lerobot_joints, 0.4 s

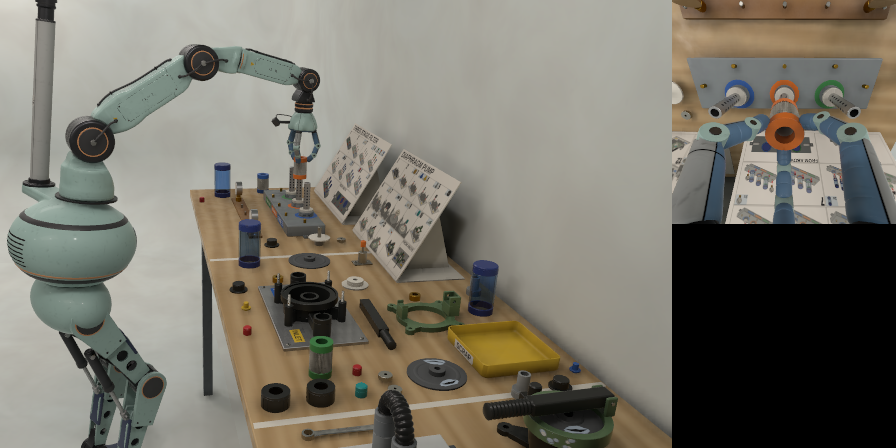R joints 17 43 54 2 77 -49, 601 -186 199, -2 1 -100, 85 52 -1, 38, tips 0 -27 146, 24 14 146, -22 13 146. Torso joints 289. Base. Camera -811 -1753 641, 68 67 -30, 71 -70 5
{"j1.pos": 17.3, "j2.pos": 43.2, "j3.pos": 54.2, "j4.pos": 2.3, "j5.pos": 77.3, "j6.pos": -49.1, "grip.pos": 27, "thumb_x.pos": 0.0, "thumb_y.pos": -27.0, "thumb_z.pos": 146.2, "index_x.pos": 24.5, "index_y.pos": 13.9, "index_z.pos": 146.1, "middle_x.pos": -22.2, "middle_y.pos": 12.8, "middle_z.pos": 146.0, "t1.pos": 288.9, "forward.pos": 0.0, "left.pos": 0.0, "turn_left.pos": 0.0}

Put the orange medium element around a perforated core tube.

{"j1.pos": 17.2, "j2.pos": 44.8, "j3.pos": 58.6, "j4.pos": 2.3, "j5.pos": 71.4, "j6.pos": -49.2, "grip.pos": 16, "thumb_x.pos": 0.0, "thumb_y.pos": -14.1, "thumb_z.pos": 141.3, "index_x.pos": 8.4, "index_y.pos": 4.8, "index_z.pos": 139.2, "middle_x.pos": -8.2, "middle_y.pos": 4.1, "middle_z.pos": 139.2, "t1.pos": 288.9, "forward.pos": 0.1, "left.pos": -0.1, "turn_left.pos": 0.0}
